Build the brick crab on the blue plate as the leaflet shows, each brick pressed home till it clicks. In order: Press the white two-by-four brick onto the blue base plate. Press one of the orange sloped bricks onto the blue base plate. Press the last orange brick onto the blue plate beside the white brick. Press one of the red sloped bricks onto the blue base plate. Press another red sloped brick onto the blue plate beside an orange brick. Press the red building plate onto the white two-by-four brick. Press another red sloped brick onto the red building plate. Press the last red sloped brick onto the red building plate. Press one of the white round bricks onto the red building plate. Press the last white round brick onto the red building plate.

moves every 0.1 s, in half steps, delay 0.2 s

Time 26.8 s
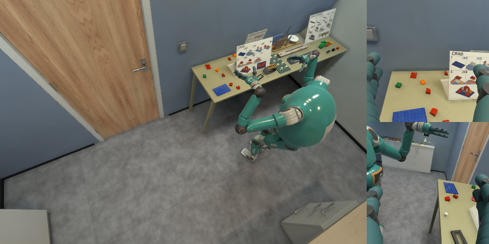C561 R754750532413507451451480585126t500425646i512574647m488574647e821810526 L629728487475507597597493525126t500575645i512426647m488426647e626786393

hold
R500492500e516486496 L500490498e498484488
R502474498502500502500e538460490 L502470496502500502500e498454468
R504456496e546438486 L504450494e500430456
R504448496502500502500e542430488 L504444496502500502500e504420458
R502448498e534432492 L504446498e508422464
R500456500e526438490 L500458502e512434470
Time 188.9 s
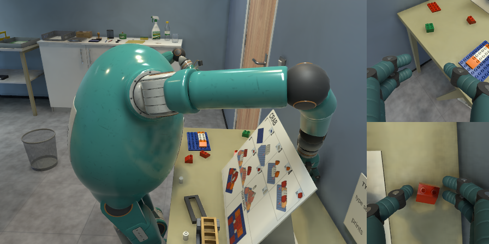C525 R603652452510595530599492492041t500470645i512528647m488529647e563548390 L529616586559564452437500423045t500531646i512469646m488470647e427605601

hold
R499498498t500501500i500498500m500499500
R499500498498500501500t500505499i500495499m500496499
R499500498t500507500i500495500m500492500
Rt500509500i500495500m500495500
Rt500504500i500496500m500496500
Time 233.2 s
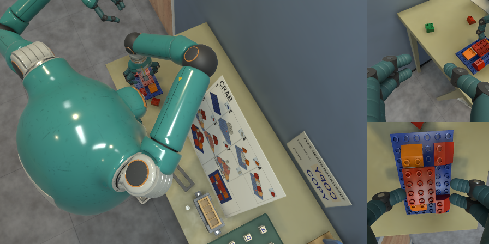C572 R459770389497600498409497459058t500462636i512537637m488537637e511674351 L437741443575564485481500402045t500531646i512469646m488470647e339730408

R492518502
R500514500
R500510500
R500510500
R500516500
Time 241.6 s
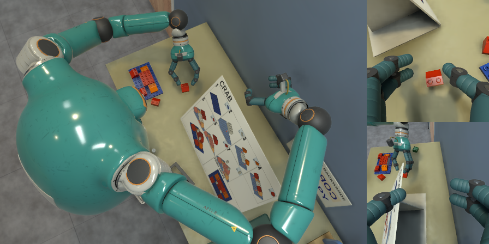C572 R560700345469564570591500540058t500462636i512537637m488537637e545663237 L503766382512569429402519502041t500530645i512471646m488471647e424740423

L488546506500496500500
L490548506
L496536502
L502524500
L502516500
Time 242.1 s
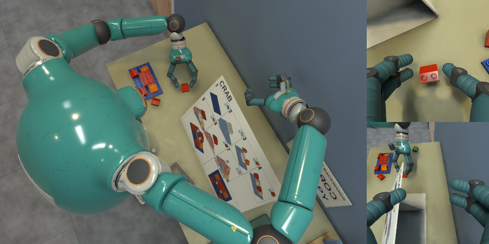C572 R560700345469564570591500540058t500462636i512537637m488537637e545663237 L502774383513569429402519500041t500530645i512471646m488471647e421744421

L500508500
hold
hold
hold
Lt500499500m500501500
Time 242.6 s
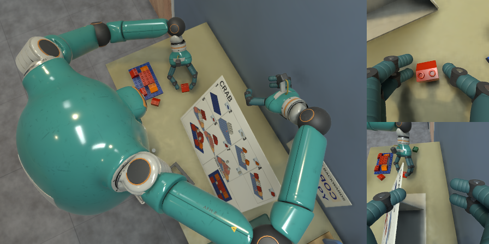C572 R560700345469564570591500540058t500462636i512537637m488537637e545663237 L502777383513569429402519500041t500530645i512471646m488472647e421744420

Lt500495499i500503500m500504499
L502500500502500500500t500497500m500504500
Lt500495500i500510500m500505500
Lt500496500i500504500m500504500
Lt500496500i500505500m500505500
Lt500496500i500504500m500505500
Lt500499500m500501500
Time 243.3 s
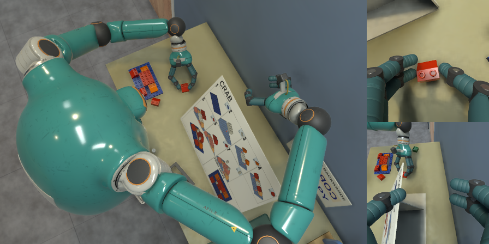C572 R560700345469564570591500540058t500462636i512537637m488537637e545663237 L502777383513570430402519500029t500523645i512478646m488477647e421744420

Lt500495499i500503499m500504499
Lt500490496i500506498m500508497
Lt500485495i500508497m500512496
L498498500t500487495
L498492500t500488496i500506498m500515495
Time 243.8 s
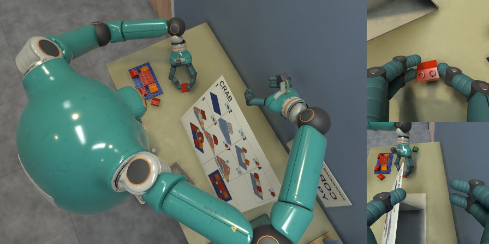C572 R560700345469564570591500540058t500462636i512537637m488537637e545663237 L502777383513570430402519500021t500520644i512485645m488477647e421744420

L500484500m500517495
L496468502500498500500
L490450502500496500500
L476434504498494500500
L460428506498492500500
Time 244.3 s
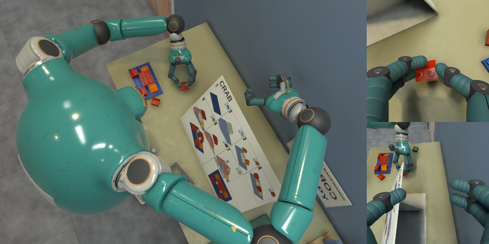C572 R560700345469564570591500540058t500462636i512537637m488537637e545663237 L501771383514570430402519498018t500518644i512491643m488477647e420742422

L440438510498488500500
L424452512498486500500
L410470514498484500500
L404486516498484500500
L410504514498486500500t500490497
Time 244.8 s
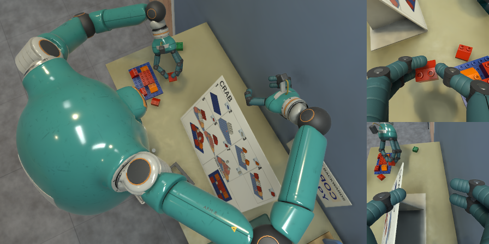C572 R560700345469564570591500540058t500462636i512537637m488537637e545663237 L484756386523570432403519487018t500518644i512491643m488477647e401740428

L424518512498490500500e406508486
L446530508498494500500
L468536506500496500500t500491497i500500501m500516495
L486532504500498500500i500499501
L496528500m500515495
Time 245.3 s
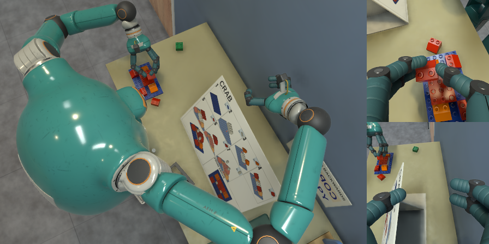C572 R560700345469564570591500540058t500462636i512537637m488537637e545663237 L466760388529569434404519478018t500519645i512491643m488477647e381742426

L500516500t500492497i500499500m500514496
Lt500493498
Li500499500
hold
L500502500502500500500i500499501
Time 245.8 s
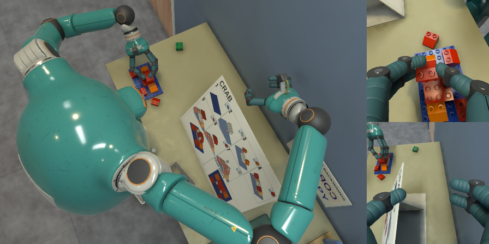C572 R560700345469564570591500540058t500462636i512537637m488537637e545663237 L465765388529569434404519478019t500519645i512490644m488477647e377743423

L498512500504498498500
L498518500508494494500m500513496
L498516498
L498510500t500493498i500499500m500512497
L500506500t500494498
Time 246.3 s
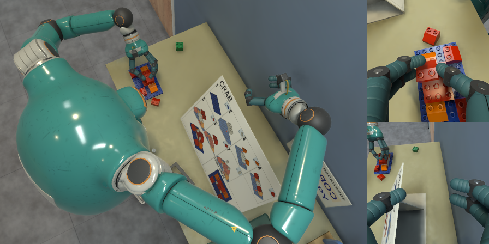C572 R560700345469564570591500540058t500462636i512537637m488537637e545663237 L465767388533571438406522476019t500520645i512489645m488477647e375744422

L500504500
Li500499500
hold
hold
Lm500512496
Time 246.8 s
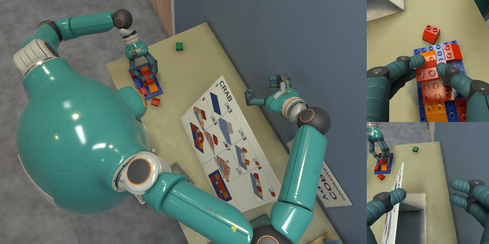C572 R560700345469564570591500540058t500462636i512537637m488537637e545663237 L465768388532571438405522476020t500520645i512487645m488477647e374744422

L500500500498502500500t500493498
L500502500
L500504500i500501500
L500508502
L500512500
L500512500
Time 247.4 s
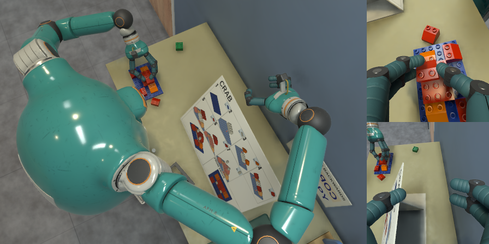C572 R560700345469564570591500540058t500462636i512537637m488537637e545663237 L465769388532570437405522477020t500520645i512488645m488478647e374744421

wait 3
L500506500t500496499m500507499
L500504500t500501500m500501500
L500502500t500502500i500498500m500499500
L502500500t500503500i500497500m500498500
Lt500504500i500495500m500496500
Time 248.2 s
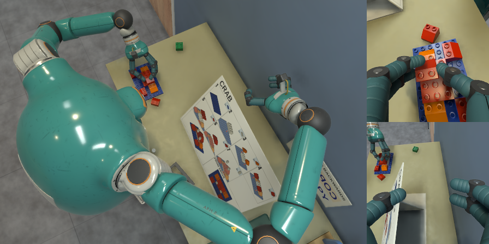C572 R560700345469564570591500540058t500462636i512537637m488537637e545663237 L465769389532570437405522477022t500521645i512488645m488476647e374744421

L500498498t500506500i500490501m500495500
Li500490501m500497499
L500496500i500491501m500501499
L500488502i500495501m500502500
L500478500i500497501
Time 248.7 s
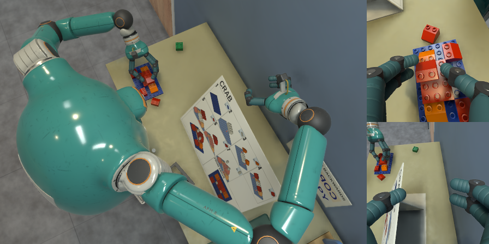C572 R560700345469564570591500540058t500462636i512537637m488537637e545663237 L465769388532571437405522477035t500527645i512477645m488472646e374744421

L500472500
L502472500
L514480504
L526490508
L532500510
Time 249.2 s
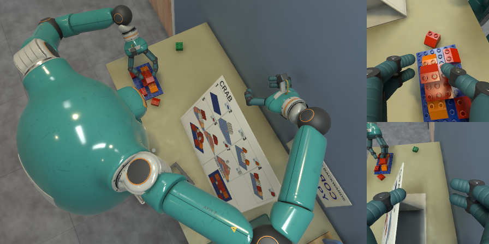C572 R560700345469564570591500540058t500462636i512537637m488537637e545663237 L466763389532571437405522477036t500527645i512474646m488474647e377742424

L530506508
L518512504
L504518502
L500514500
L500508500
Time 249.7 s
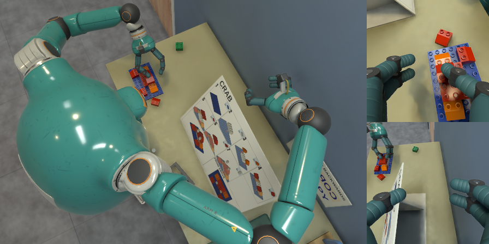C572 R560700345469564570591500540058t500462636i512537637m488537637e545663237 L472765391532571437405522477036t500527645i512474646m488474647e382743425

L500508500
L500512500
L500516500t500501501
L500518502
hold
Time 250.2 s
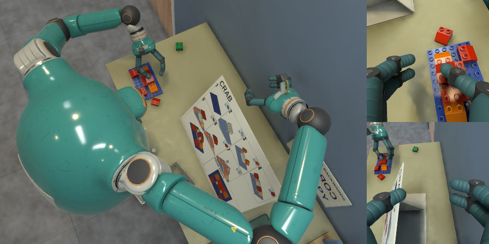C572 R559700345469564570591500540058t500462636i512537637m488537637e545663237 L472766390532570436405522476034t500525644i512474646m488474647e382744424

L498514502t500505502
L498512502502500500500t500506502
Lt500507502
Lt500508502
L498520502t500509503
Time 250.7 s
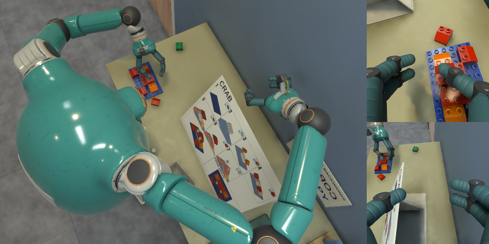C572 R560701345469564570591500540058t500462636i512537637m488537637e545663237 L472767390532570436405521476032t500523644i512474646m488474647e382744424

L498526502
L496526504t500510503
Lt500511502
Lt500512502
Lt500513502
L496518502t500513503
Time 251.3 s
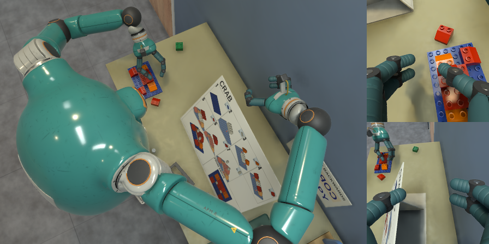C572 R560701345469564570591500540058t500462636i512537637m488537637e545663237 L472768390531570436405521476032t500523645i512474646m488474647e382744424

L498510502t500514503
L502502502
L506494500t500513502
L506486500
L504482500t500505500
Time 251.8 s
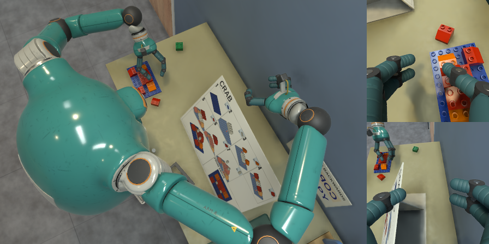C572 R560701345469564570591500540058t500462636i512537637m488537637e545663237 L473767391531571437405521476042t500533647i512474646m488474647e384744424

L502482500t500494499
L500484500t500490498
L500480500t500495498i500495500m500496500
R500502500 L498466502500498500500
L494452508500494500500m500496500
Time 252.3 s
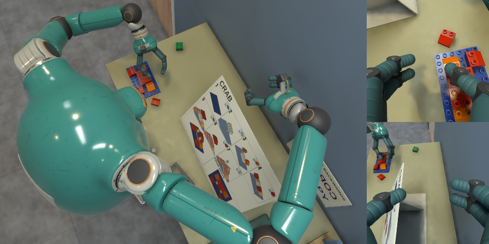C572 R560700345469564570591500540058t500462636i512537637m488537637e545663237 L473762391532571437405522477040t500531646i512474646m488473647e384742426

L488450520498488502500
L480458534496480504500e470484506
L472472546494472504500
L466486554492466504500
L462492560492462504500
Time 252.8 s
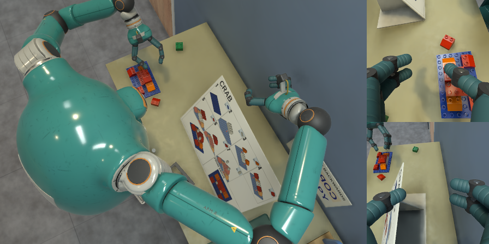C572 R560700345469564570591500540058t500462636i512537637m488537637e545663237 L469751398539570441409519462045t500532645i512470646m488470647e378738428

L462494562492462504500
L462496560492462504500
L462496560492462504500
L462494560492462504500
L464494560492462502500
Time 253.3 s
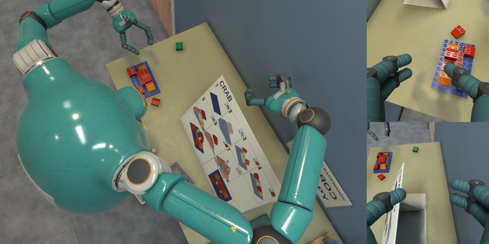C572 R560700345469564570591500540058t500462636i512537637m488537637e545663237 L459749414556568453428512432045t500532645i512470646m488469647e359733423

L464496560490462502500
L462496560490462500500e460500468
L462494560492462500500e464502468
L464494558492464500500
L468496554492466500500
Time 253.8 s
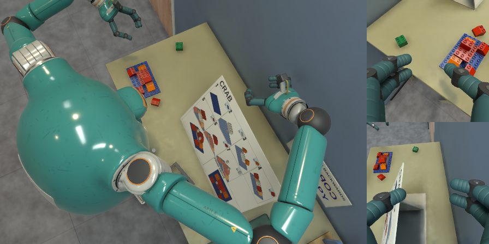C572 R560700345469564570591500540058t500462636i512537637m488537637e545663237 L450747430569566470456505410045t500532645i512470646m488469647e347732415

L470496546494470500500
L478496534496478500500
L486498522496486500500
L494500510498492500500
hold
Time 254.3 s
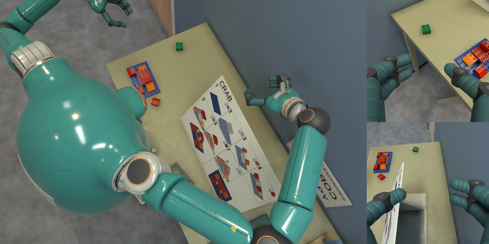C572 R560700345469564570591500540058t500462636i512537637m488537637e545663237 L443745441575564484479500402045t500532645i512469646m488469647e342731410

hold
hold
hold
Re504512498
hold
Re504514496
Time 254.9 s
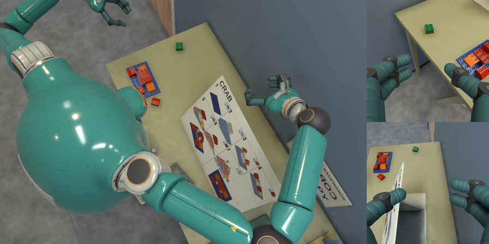C572 R559700345469564570591500541058t500462636i512537637m488537637e545664237 L443745442575564485480500402045t500532645i512469646m488469647e341731410

Re506518498
hold
Re506516500
Re506520498
Re506522498
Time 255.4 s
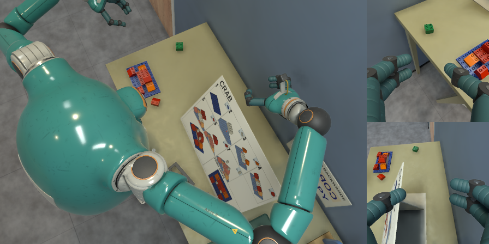C572 R560700345469564570591500540058t500462636i512537637m488537637e546668236 L443745442575564485480500402045t500532645i512469646m488469647e341731410

Re506520500
Re508526500
Re508524500
Re508524500
Re508530502 Le500502500
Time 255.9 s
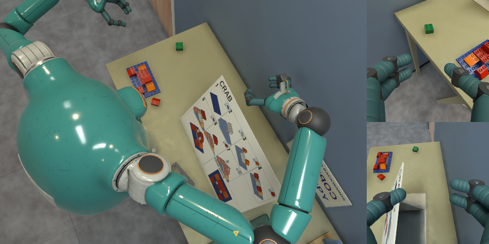C572 R559700345469564570591500541058t500462636i512537637m488537637e548674236 L443745442575564485480500402045t500532645i512469646m488469647e341731410

R500500502e510534506
Re508536504
Re512546510
Re512550512
Re512556514
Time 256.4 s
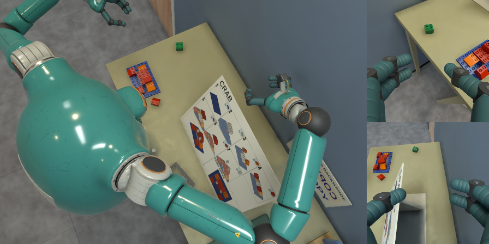C572 R559700345469564570591500541058t500462636i512537637m488537637e551684238 L443745442575564485480500402045t500532645i512469646m488469647e341731409

Re510556518
Re508548518
hold
R500502500500500500500
hold
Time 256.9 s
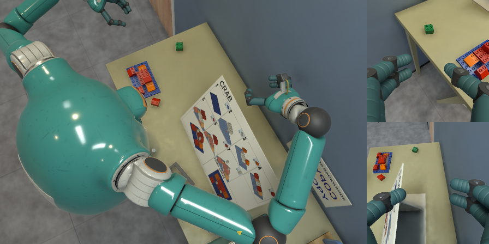C572 R559701345469564570591500541058t500462636i512537637m488537637e553696242 L443745442575564485480500402045t500532645i512469646m488469647e341731409

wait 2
Rt500498502i500502502m500502502
Rt500488507i500511507m500511507
Rt500475510i500525510m500524510
Rt500472508i500532508m500531508
Rt500477503i500521504m500521504
